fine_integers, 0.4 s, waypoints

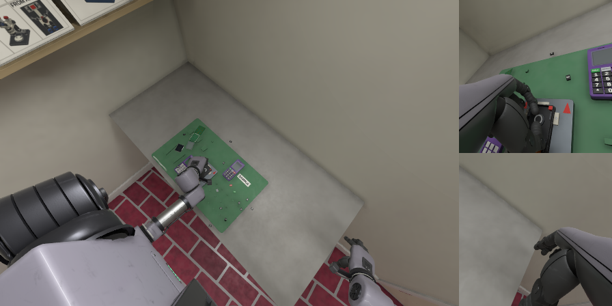R 428 -319 131, 0 0 -100, 100 0 0, 96, tips 15 -12 123, 26 105 124, 5 106 125, -16 106 122, -40 102 103. L 303 318 20, 4 -4 -100, -78 -62 0, 4, tips 15 -32 108, 22 -57 109, 5 -45 64, -12 -43 57, -28 -39 52. Base. Head 45 68. Camera 201 40 889, 27 27 -92, 70 -71 0
42828,-31880,13066,-22216,-22193,46,9600,1503,-1200,12308,2592,10546,12443,500,10622,12529,-1610,10621,12173,-3973,10204,10318,30305,31831,2018,28073,-13559,823,418,1521,-3156,10827,2176,-5680,10928,500,-4470,6404,-1173,-4260,5691,-2755,-3935,5206,0,0,0,7768,11806

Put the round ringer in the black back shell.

42833,-31891,13081,-22217,-22195,46,9600,1500,-1193,12310,2591,10539,12445,500,10616,12531,-1610,10615,12175,-3972,10200,10320,30269,31819,1901,28054,-13544,778,1243,1515,-2787,10827,2290,-6712,10979,500,-4420,6954,-1173,-4110,6141,-2755,-3835,5606,1,22,0,7759,11807
